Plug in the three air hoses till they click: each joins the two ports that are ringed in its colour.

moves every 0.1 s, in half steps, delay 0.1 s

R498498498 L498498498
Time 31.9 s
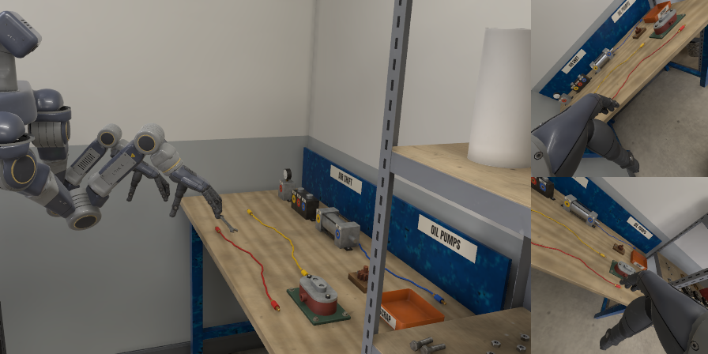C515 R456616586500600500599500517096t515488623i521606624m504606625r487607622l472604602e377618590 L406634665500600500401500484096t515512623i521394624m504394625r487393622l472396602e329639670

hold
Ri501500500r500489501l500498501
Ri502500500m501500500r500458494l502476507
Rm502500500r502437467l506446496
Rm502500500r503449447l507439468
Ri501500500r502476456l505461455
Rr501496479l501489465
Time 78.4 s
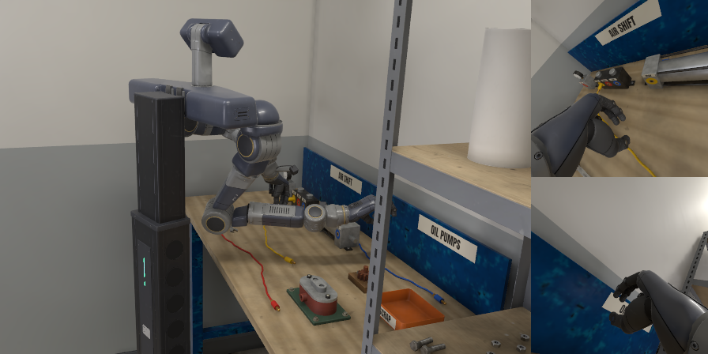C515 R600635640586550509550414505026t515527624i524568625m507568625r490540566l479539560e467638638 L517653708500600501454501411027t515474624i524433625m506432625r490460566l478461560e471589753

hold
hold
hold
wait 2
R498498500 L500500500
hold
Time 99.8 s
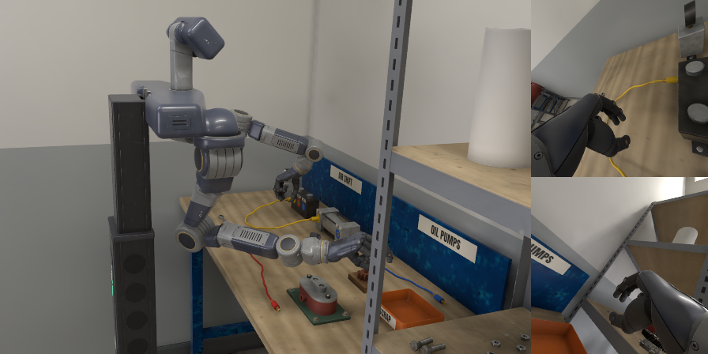C515 R578635556584550478548413487026t515527624i524568625m507568625r490540566l479539560e453637602 L524653734500600500589500454026t515474624i524433625m506433625r490460566l478461560e476581730

L484502518500480500500
L491500507500490500500
hold
hold
hold
B498497504
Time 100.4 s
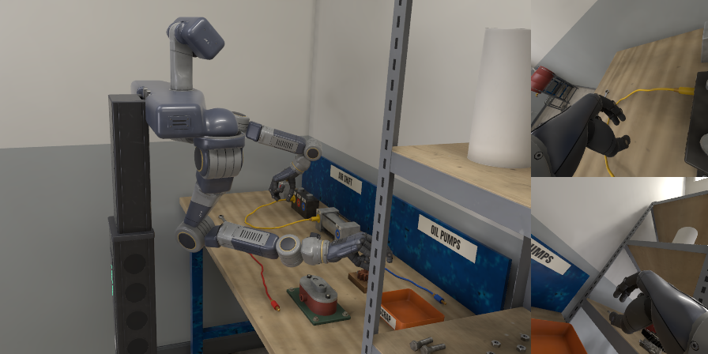C515 R579635556584550478548413487026t515527624i524568625m507568625r490540566l479539560e453637602 L521654737500600500594500466026t515474624i524433625m506433625r490460566l478461560e473583731

B491489513
B481479526
B473469539
B467461548
B464455554
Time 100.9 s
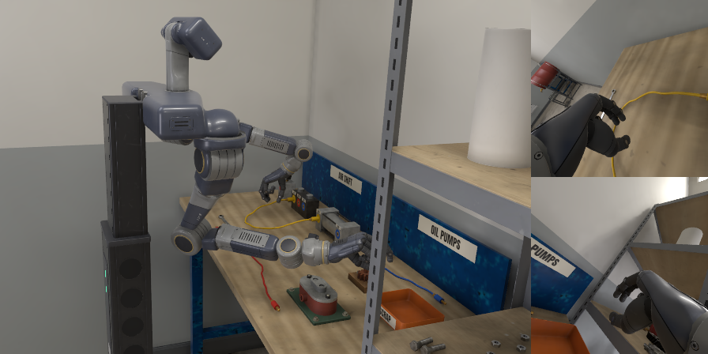C515 R578635557585550485549413492026t515527624i524568625m507568625r490540566l479539560e449637587 L504654732500600499597500474026t515474624i524433625m506433625r490460566l478461560e453583719

B462453557
B463454556
B466458552
B470464545
B476472535
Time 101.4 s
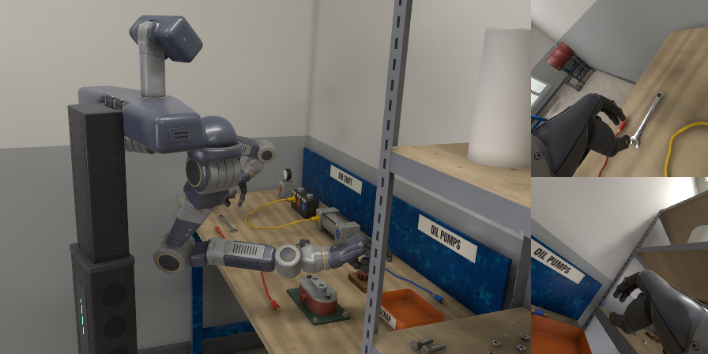C515 R578635556586550504550413502026t515527624i524568625m507568625r490540566l479539560e445637561 L469653712500600500600500495026t515474624i524433625m506433625r490460566l478461560e423583690

B485482523
B494493510
hold
hold
hold
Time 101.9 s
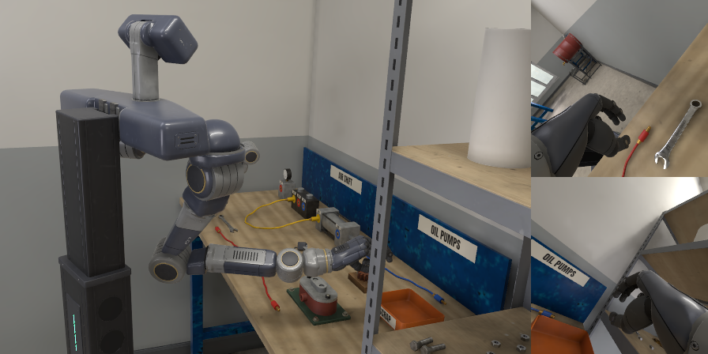C515 R578635557586550509550414505026t515527624i524568625m507568625r490540566l479539560e445637556 L460654706500600500600500500026t515474624i524433625m506433625r490460566l478461560e418583684

hold
hold
hold
hold
hold
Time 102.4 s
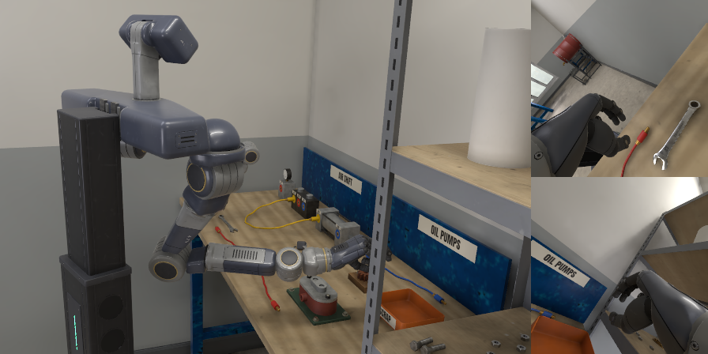C515 R577635556586550509550413505026t515527624i524568625m507568625r490540566l479539560e444637556 L460654706500600500600500501026t515474624i524433625m506433625r490460566l478461560e417583684

hold
L500518498t500502500i500497500m500497500
L502540496
L504554498t500502500
L504556500
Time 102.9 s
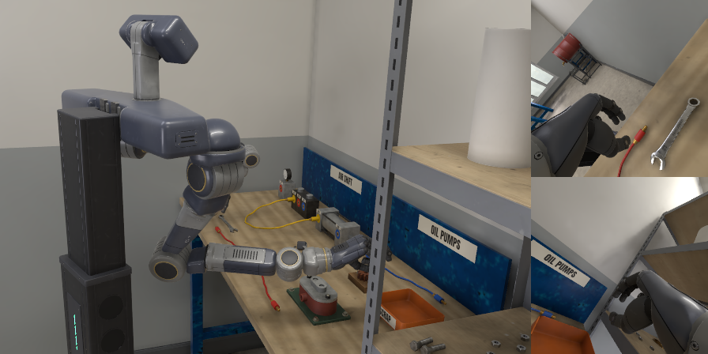C515 R578635557586550509550413505026t515527624i524568625m507568625r490540566l479539560e444637556 L460658706500600499600500501030t515475624i524431625m506431625r490460566l478461560e418585683

L502552498502502500500
L500546498e517520492
L498538498
L498530498
L500522496
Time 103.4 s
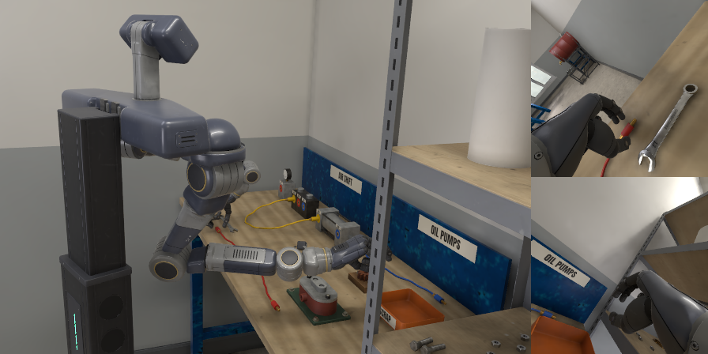C515 R578635557586550509550413505026t515527624i524568625m507568625r490540566l479539560e444637556 L461672707500600500600500500031t515476624i524430625m506430625r490460566l478461560e422592681

L500514498
L498508498
hold
hold
hold
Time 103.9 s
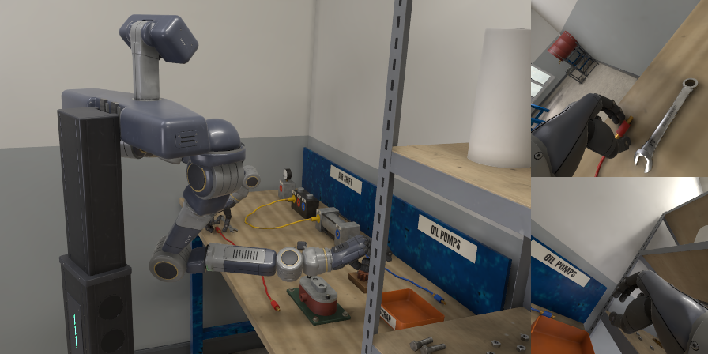C515 R578635557586550509550413505026t515527624i524568625m507568625r490540566l479539560e444637556 L461676707500600500600500500031t515476624i524430625m506430625r490460566l478461560e423594680

Lt500495500i500505500m500505500
L498502496
Lt500494500i500505500m500505500
Lt500494500i500505500m500505500
Lt500494500i500505500m500505500
L494504497t500493499i500505500m500505500
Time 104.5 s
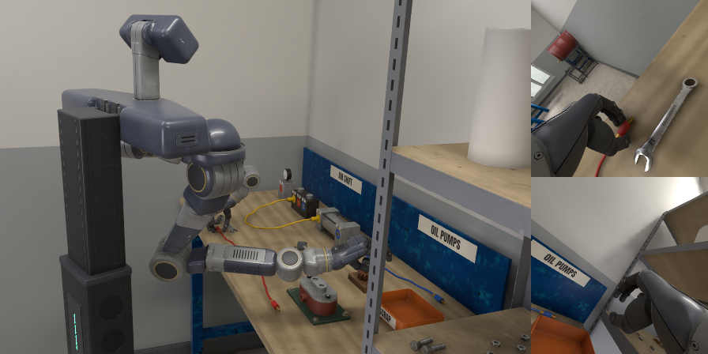C515 R578635557586550509550413505026t515527624i524568625m507568625r490540566l479539560e445637556 L461676706501600501600499500022t515474625i524437625m506437625r490460566l478461560e423594680

Lt500492499i500505500m500505500
Lt500497499m500505500
Li500500499m500505500
Lm500505500
Li500499500m500505500
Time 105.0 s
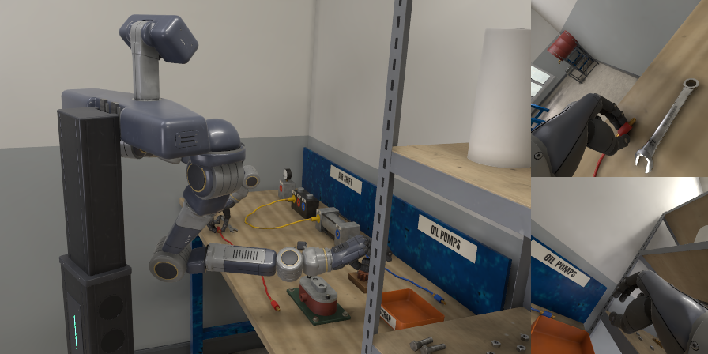C515 R578635557586550509550413505026t515527624i524568625m507568625r490540566l479539560e444637556 L461676706500600501600500500015t515472625i524440625m506444626r490460566l478461560e423594680

L498500498t501488497i499506499m500504498
L498484498t503467487i497516494m499513492r500500498l501499498
L500462498t506452474i496524489m498521486r500500497
L500436498t508450469i495525487m497524483l501500497e489466511
L500416496500504500500i496525488m497525483r500500497l500500497e486452514
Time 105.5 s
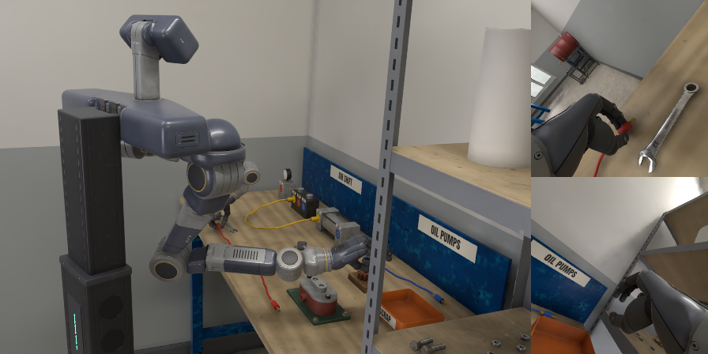C515 R578635557586550509550413505026t515527624i524568625m507568625r490540566l479539560e444636556 L461668706500600500600500500009t515468624i521442625m506445625r490460564l479460558e421590681

L501404494500516500500i498526487r500500497e480448514
Re502502498 L505406495500530500500t507452470i495525487m498526482r500500497l500500498e484432512
L507432495500542500500i495524488r500500497l501499498e495430509
L509464491500550502500e491450505
L511480491500554502500r500499497l500499498e487468505
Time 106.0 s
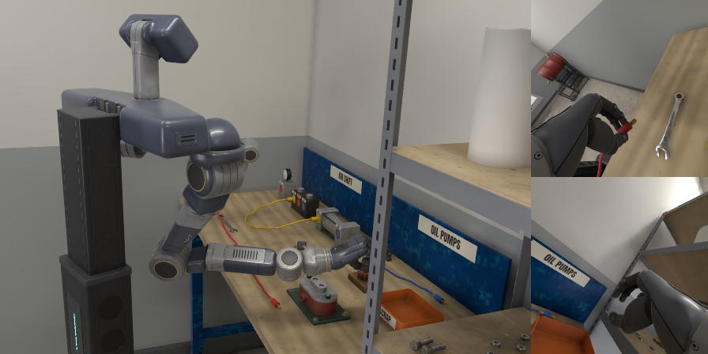C515 R578635557586550509550413505026t515527624i524568625m507568625r490540566l479539560e444636556 L462649706500600500596500474009t514468624i524443625m506445625r490460560l479460554e417576684

L511484493500556500500e484474502
L509482493500556500500t509452470l500500498e480472502
L509484491500554500500e476474501
L509484491500554500500r500499499l500499499e474476501
L509484491500554500500e476476499
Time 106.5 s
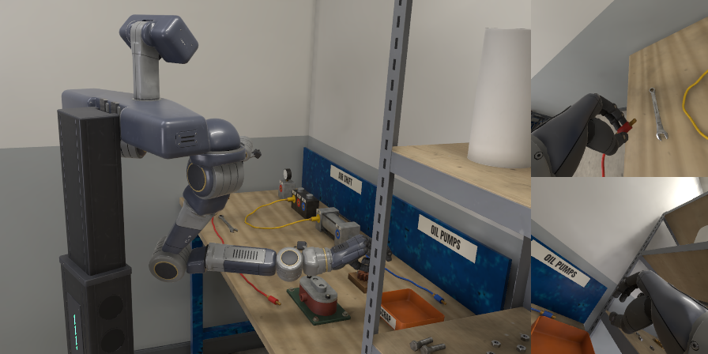C515 R578635557586550509550413505026t515527624i524568625m507568625r490540566l479539560e444636556 L465644704500600500566500425009t514468624i523443625m506445625r490459557l479459552e410567685

L509484493500548500500e474482499
L507486493498540500500r499499499e470498500
L507488495500530498500e478496499
L503494494500520498500
L500494496500510500500
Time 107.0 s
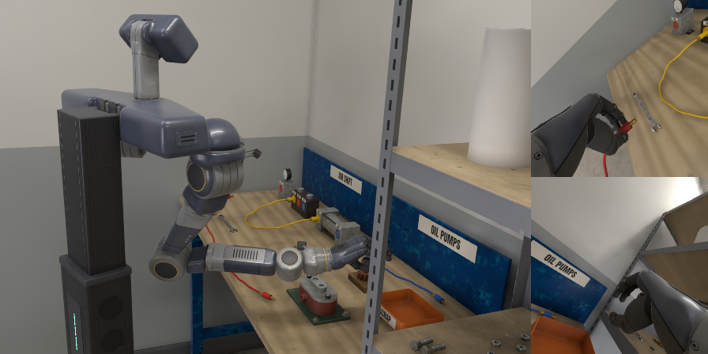C515 R578635557586550509550413505026t515527624i524568625m507568625r490540566l479539560e444637555 L467641703500600500536500407009t514468624i523443625m506445625r490458556l478458551e404564685

L500496496500504500500
hold
L500500498
hold
B504503500
B511509500
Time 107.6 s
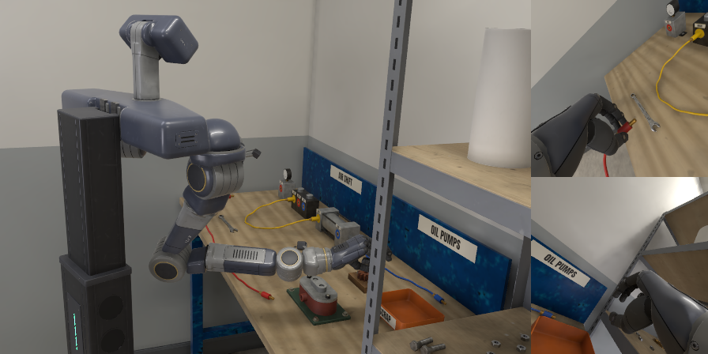C515 R578635557586550509550413505026t515527624i524568625m507568625r490540566l479539560e444637555 L467641703500600500535500406009t514468624i523443625m506445625r490458556l478458551e403564684

B519515500
B527521500
B533527500
B539532500
B544535500
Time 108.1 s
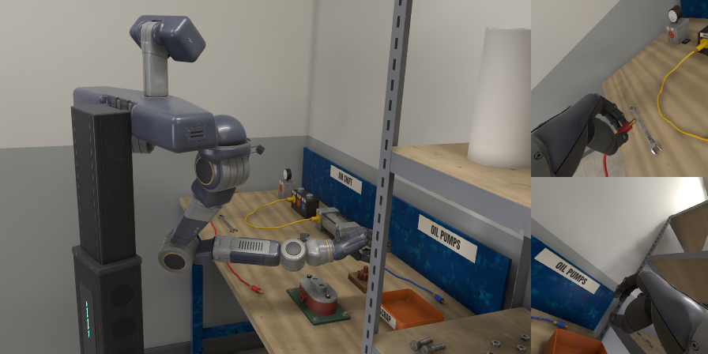C515 R581635574586550509550414505026t515527624i524568625m507568625r490540566l479539560e447637570 L471641720500600500535500406009t514468624i523443625m506445625r490458556l478458551e406564699

B548538500
Lm498527481r500499500 B550540500
B552541500
B552541500
B551541500
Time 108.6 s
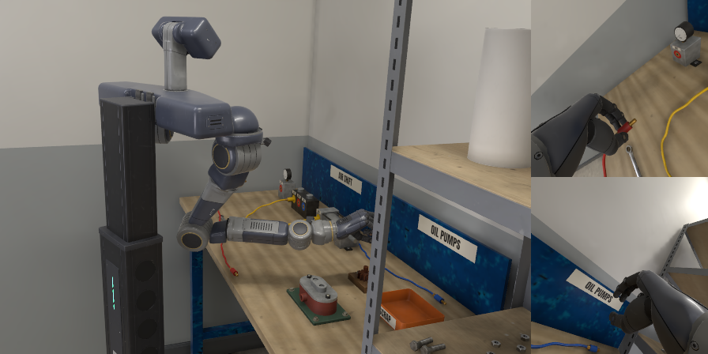C515 R588635612586550509550413505026t515527624i524568625m507568625r490540566l479539560e455637611 L478641758500600500535500406009t514468624i523443625m506445625r490457556l478458551e414564740

B549539500
B546537500
B542533500
B537529500
B530524500
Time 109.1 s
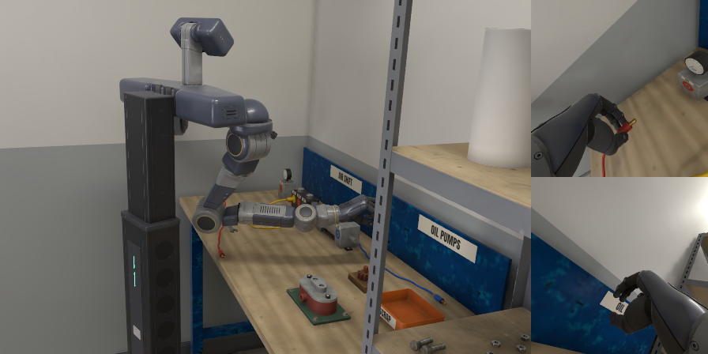C515 R593635641586550508550413505026t515527624i524568625m507568625r490540566l479539560e460637637 L483642787500600500535500406009t514468624i523443625m506445625r490457556l478458551e418564766

B523519500
B516513500
B509507500
hold
hold
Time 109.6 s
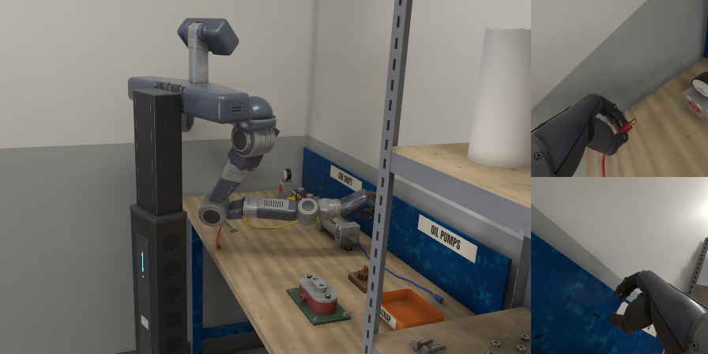C515 R595635653586550508550413505026t515527624i524568625m507568625r490540566l479539560e462637651 L485642799500600500535500406009t514468624i523443625m506445625r490457556l478458551e421563780

hold
hold
hold
R500500500 L500500500
hold
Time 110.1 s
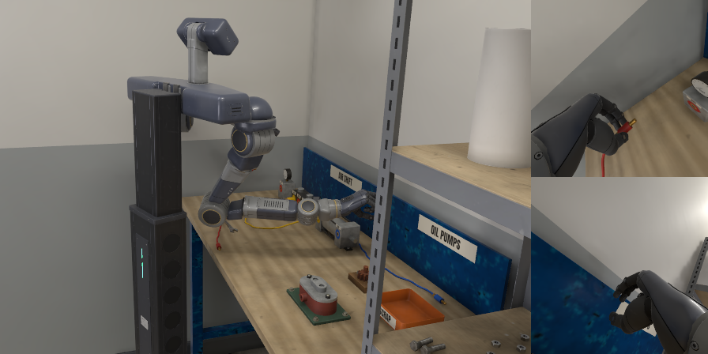C515 R595635653586550509550413505026t515527624i524568625m507568625r490540566l479539560e462637651 L485641799500600500535500406009t514468624i523443625m506445625r490457556l478458551e421564780

hold
hold
hold
L510512503500502500500
L523528507500504500500
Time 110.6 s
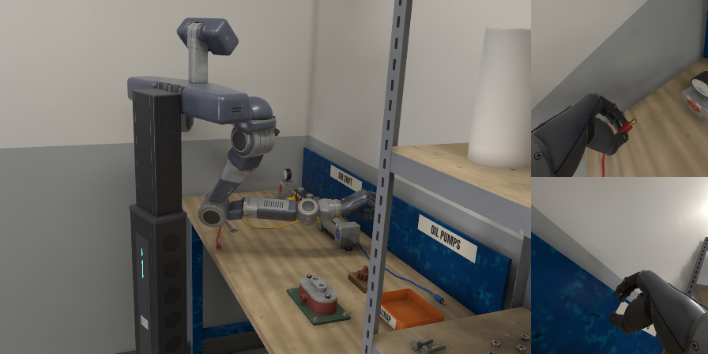C515 R595635653586550509550413505026t515527624i524568625m507568625r490540566l479539560e462637651 L486642799500600500534500406009t514468624i523443625m506445625r490457556l478458551e422564781

L535544510500506500500
L545554515500508500500
L548558516502510500500e550536500
L549558514502510500500e553536494
L547550514500508498500e545536493
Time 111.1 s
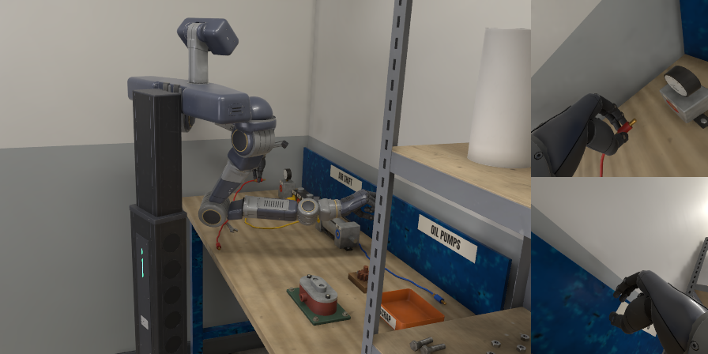C515 R596635653586550509550413505026t515527624i524568625m507568625r490540566l479539560e462636652 L498657803500600500527500404009t514468624i523443625m506445625r490457556l478458551e434574780

L541542513500506498500e539532493
Re502504498 L537530512t509452471m498528480e537526490
L533518510
L525510509
L518506504500502500500
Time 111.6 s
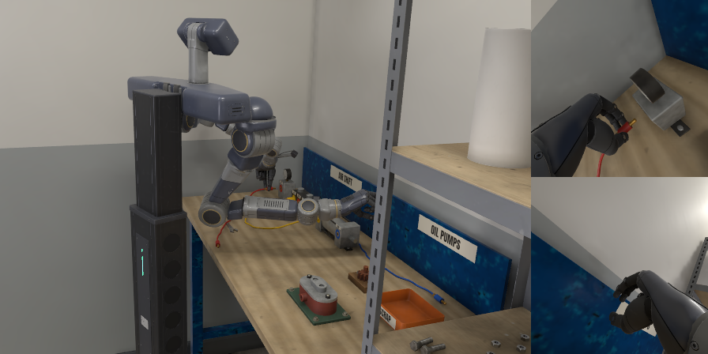C515 R596635653586550509550413505026t515527624i524568625m507568625r490540566l479539560e462637651 L507665807500600500524500403009t515468624i523443625m506445625r490457556l478458551e442580778

L510500501
hold
hold
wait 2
L506496499502500498500
L514496500
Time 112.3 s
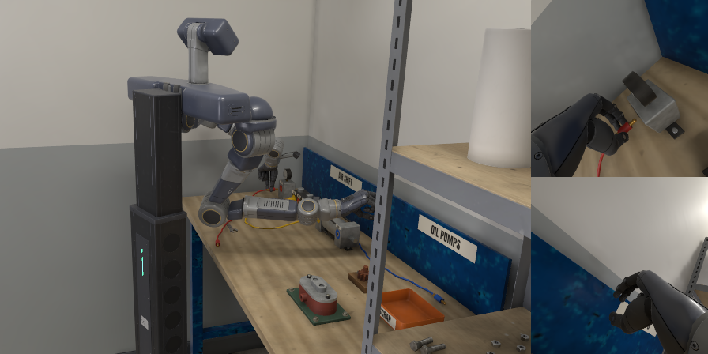C515 R595635653586550509550413505026t515527624i524568625m507568625r490540566l479539560e462637651 L509666807500600500524500403009t515468624i523443625m506445625r490457556l478458551e444581778

L516496502
L514498502
L512498501
L510498503
L510498501
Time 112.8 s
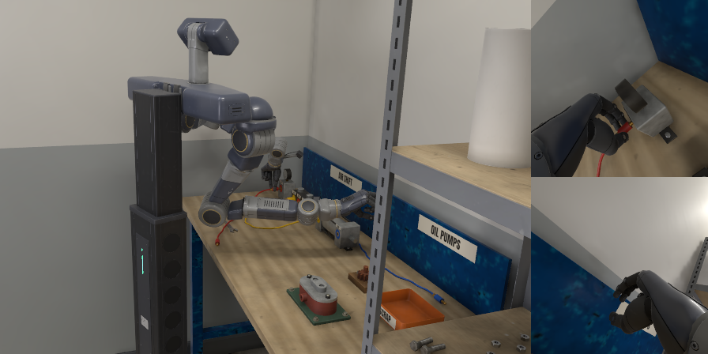C515 R596635653586550509550413505026t515527624i524568625m507568625r490540566l479539560e462637651 L513666808501600501524500403009t515468624i523443625m506445625r490457556l478458551e447582777

L510498501
L510498501
L508498499500502498500
hold
hold
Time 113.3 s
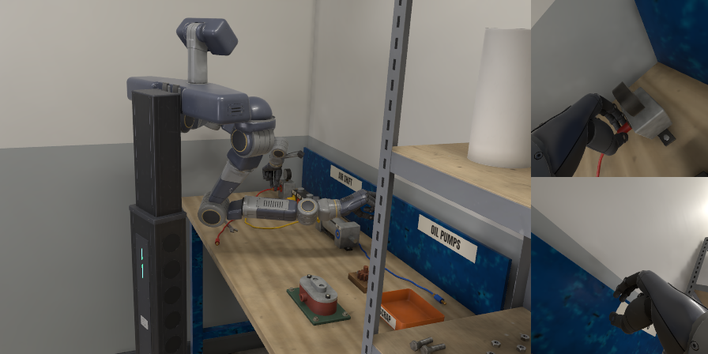C515 R595635653586550509550413505026t515527624i524568625m507568625r490540566l479539560e462637651 L514666809501600500524500403009t514468624i523443625m506445625r490457556l478458551e448583776

L512498501502494498500
L518496502502486498500
L520496500500484500500
L522498499500488498500
L524498499500494498500e530500487
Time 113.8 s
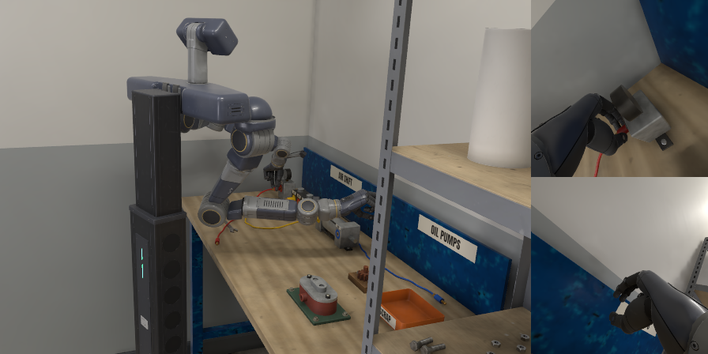C515 R595635653586550509550413505026t515527624i524568625m507568625r490540566l479539560e462637651 L516666810500600501533501406009t512468624i523444625m506445625r490457556l478458551e453585774

L528496499t511451469i496523487m498525483
L530496500
L532498498
hold
L529496495
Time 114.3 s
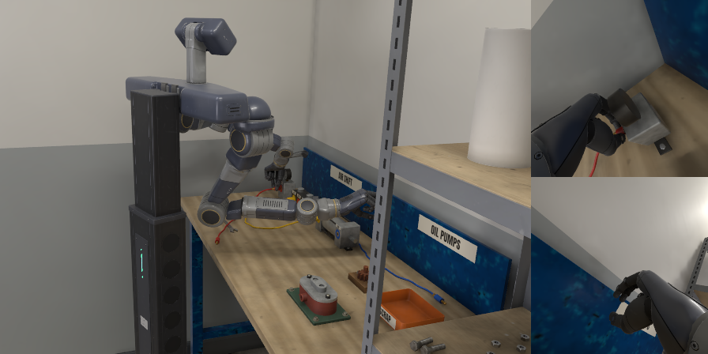C515 R595635653586550509550413505026t515527624i524568625m507568625r490540566l479539560e463637651 L516666810499600501536501407008t508467623i522445624m506444626r490457556l478458551e456585773

L517496496
L507496495
L507498495
hold
hold
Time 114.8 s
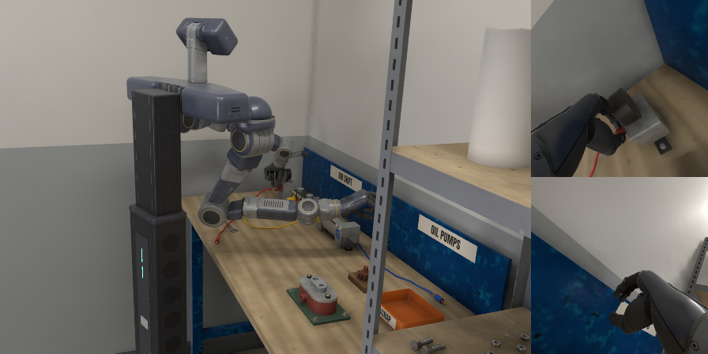C515 R596635653586550508550413505026t515527624i524568625m507568625r490540566l479539560e463637651 L516666810500600501535501406008t509467623i523445624m507444626r490457556l478458551e454584774

L509498493t510460480i497518492m498521488
L505498493t503486496i499506498m499508497
L503498492t500501500i500499500m500499500
Lt499502500i500498500m500498500
Lt499503499i500498499m500497499
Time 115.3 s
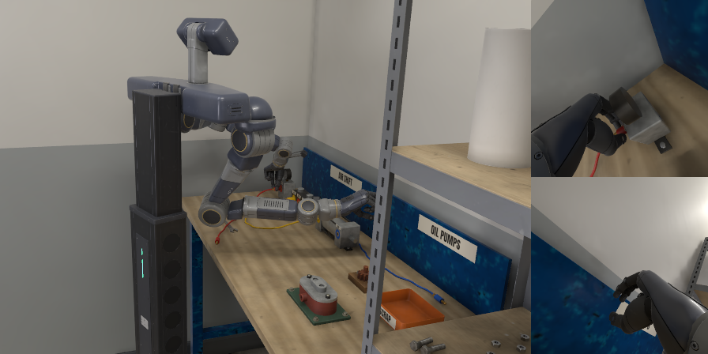C515 R596635653586550508550413505026t515527624i524568625m507568625r490540566l479539560e463637651 L516666810501600501535501406011t510469624i523443625m506443626r490457556l478458551e453584774

Lt500503499i500497499m500497499
L496498496t503504500i500492500m500492499r500502503l501502502
L489500495498500502500t504502501i501491500r500503504l500501503
L485500494t504500501i501494501m500496500r500502506l501502506
L487500494t503499501i501500501
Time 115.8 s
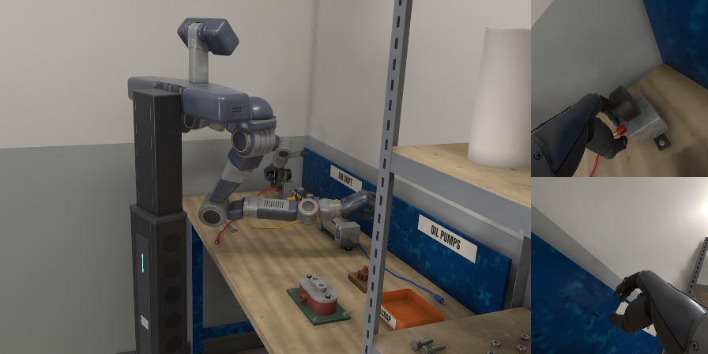C515 R596635652586550509550413505026t515527624i524568625m507568625r490540566l479539560e462637651 L515666809500600500534500406025t512473623i523433625m506433625r490460559l478460554e452584775

L490500497m500501500l500500503
Lr500500502l500500502
Lt501500500r500500502l500500502
Lr500500502
Lt501496500i500505500m500504500r500500502
Li500506500m500505500
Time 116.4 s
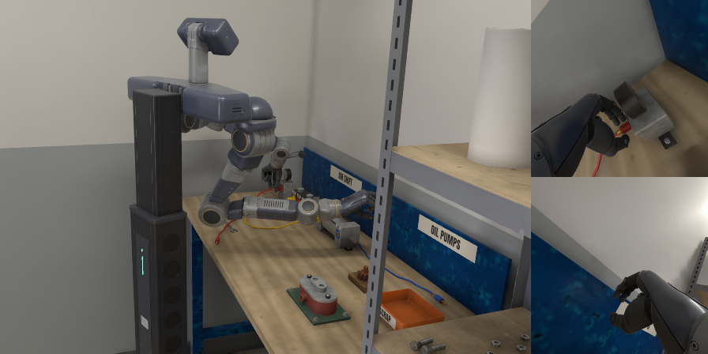C515 R596635653586550509550413505026t515527624i524568625m507568625r490540566l479539560e462637651 L513666809500600500534500406023t515472624i524434626m506434625r490460565l478461559e451584775

Lt500496500i500506500m500505500
Lt500496500i500506500m500505500
Lt500501500i500506500m500505500
Li499501499m500505500
Lm500505500
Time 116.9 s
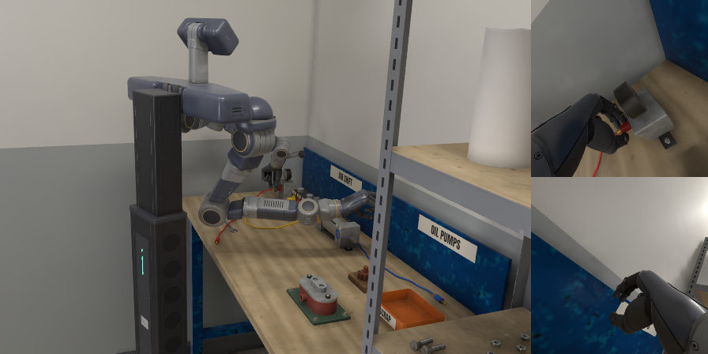C515 R596635653586550509550413505026t515527624i524568625m507568625r490540566l479539560e462637651 L513666809500600500534500406013t515469625i525441626m506442625r490460566l478461559e451584775

Lm500505500
Lt500499500m500501500
Lt502479493i499510497m499508495r500500499l501500499
Lt505460482i497519492m498517489r500500497l501500497
Lt508450469i495526487m498524483
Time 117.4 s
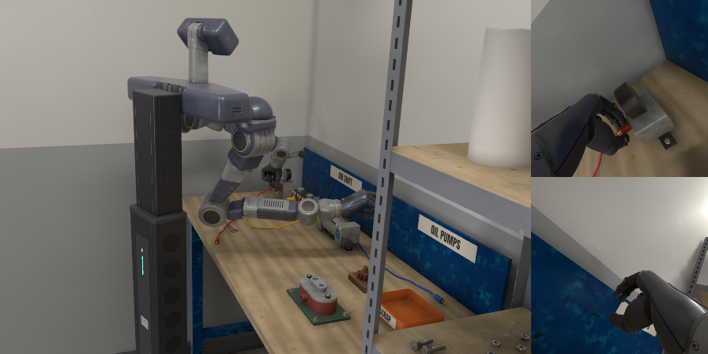C515 R596635653586550509550413505026t515527624i524568625m507568625r490540566l479539560e462637651 L513666809500600500534500406011t515469624i523442625m506445625r490460566l479461559e451584775

Lr500500497
Lt508452469i494526487m497524484r500500497l501500498
Lt508452469m498525484l501500498
Lt508451469i494527487m498526484r500500497l500500498
Li493528486l500500498
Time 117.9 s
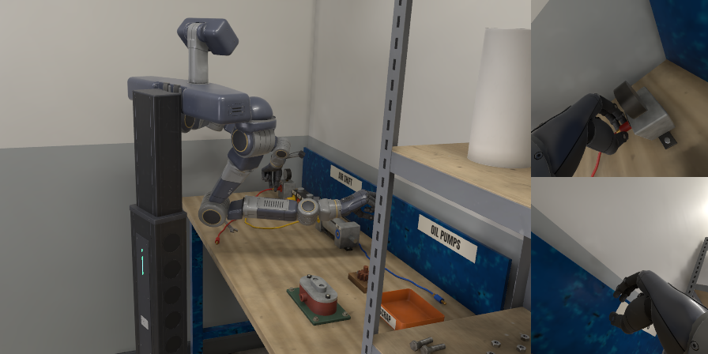C515 R595635653586550509550413505026t515527624i524568625m507568625r490540566l479539560e462637651 L513666809500600500534500406007t515467624i524443625m506446625r490460561l479460555e451584775

Lt508450468m497527483r500499497l500500498
hold
Li493529485m497527482r500499498l500499498
L502498496
L511498495500502498500
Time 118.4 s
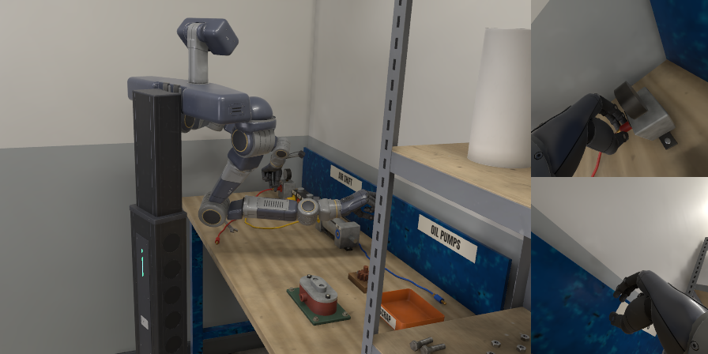C515 R595635653586550509550413505026t515527624i524568625m507568625r490540566l479539560e462637651 L513666809500600500534500406007t515467624i524444626m507446626r490459557l479460552e451584775

L523498495500504496500t508449467m497528482r500499499l500499499
L533496492499504494500
L543496491499506494500
L549496492499508494500t510449467i493530484r499498499
L550496490499508494500e521496490
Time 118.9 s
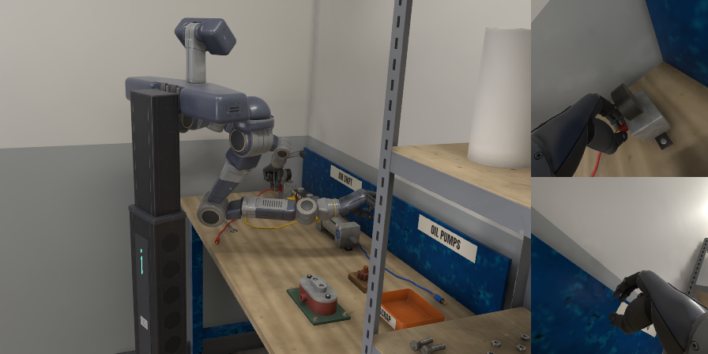C515 R594635653586550509550413505026t515527624i524568625m507568625r490540566l479539560e462637651 L515666809501600499534499406007t513466623i524442626m506446627r490458556l478459551e452585774

L548496488
L548494490501506492500t511450468m498530480
L543496491
L539496493501506494500
L527496493500504496500
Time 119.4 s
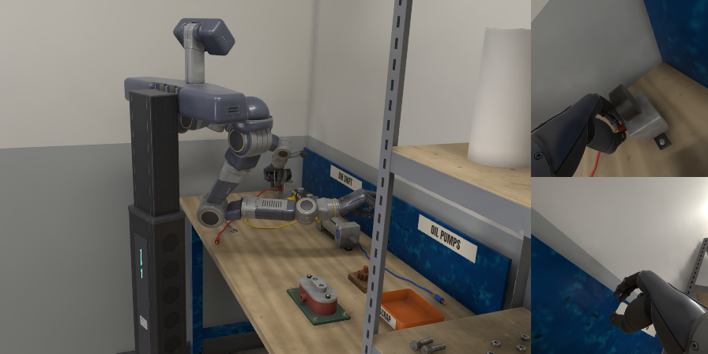C515 R594634653586550509549413505026t515527624i524568625m507568625r490540566l479539560e463638651 L516666809501600499534499406007t511465623i524441627m505445627r490457556l478459551e454584774

L515498496500502498500
L506498499500502500500
L500498498500502500500
L500498498
hold
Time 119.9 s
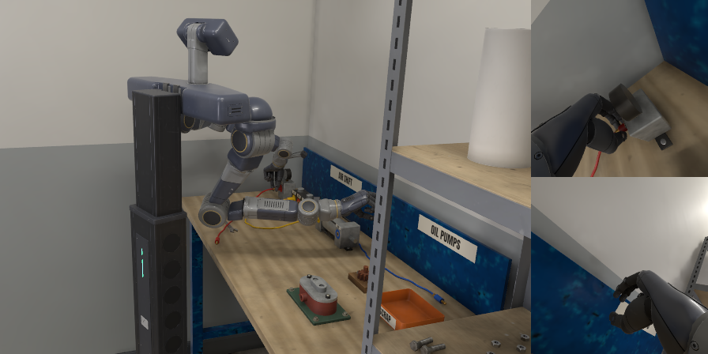C515 R596635652586550508550413505026t515527624i524568625m507568625r490540566l479539560e463637651 L515666809499600500534500406007t513465623i525442627m506445627r490457556l478459551e453584774

hold
hold
L498498498500500500500 B500500500
L498498498
hold
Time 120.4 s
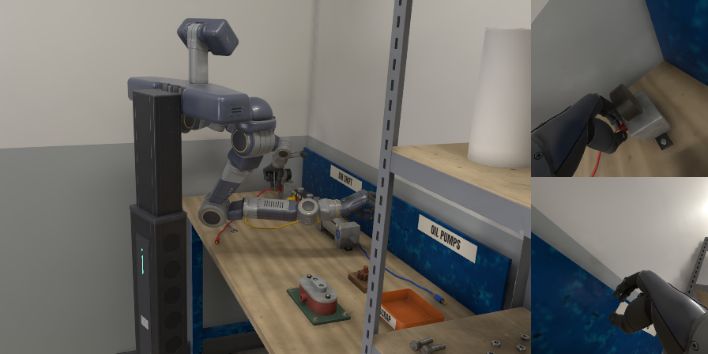C515 R596635652586550508550413505026t515527624i524568625m507568625r490540566l479539560e463637651 L515666809500600499535499406007t513465623i525442627m506445627r490457556l478459551e453584775

hold
L498498498500500500500
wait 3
Lt510450469i492529486
Lt509454474i493527487m497526483r500501501l500500501
L498498498502502500500t505475490i496512494m499510492r500501502
Lt502501499i499496498m500493497r501503506l501502505
Lt502508500i500490499m500488498r500502506l501502507
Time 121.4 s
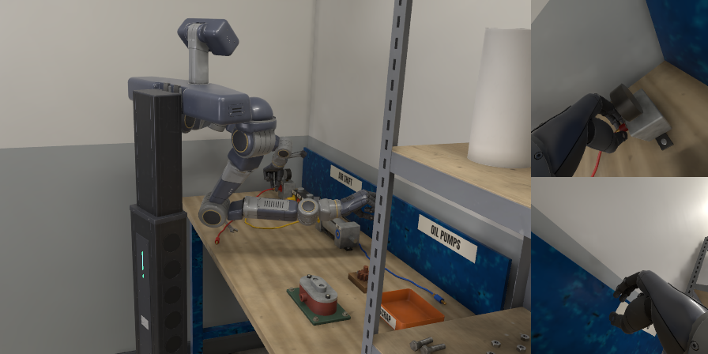C515 R596635652586550508550413505026t515527624i524568625m507568625r490540566l479539560e462637651 L515666809500600500534500406008t514465624i524441627m507444627r490458557l478459552e452584775

Lt502510501i500491499m500488499
Lt501510501i499493499
Lt500504501i499499500m500498500r500500502l500500502
Lt499500500r500500502
Lt500498500r500500502
